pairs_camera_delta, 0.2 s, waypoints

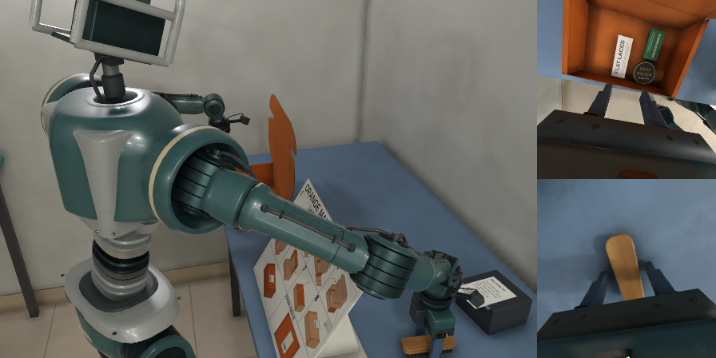R 350 361 1112, 3 88 48, 13 48 -87, 64. L -124 -41 1604, 19 85 49, 19 46 -87, 49. Base. Camera 1649, -2 -88 -47

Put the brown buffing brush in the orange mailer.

R: position x=+0 y=+5 z=+2 rotation rx=+0.2 ry=-0.2 rz=-0.6 grip=-32 | L: position x=+0 y=+0 z=+0 | base forward=+0 left=+0 turn_left=+0.0
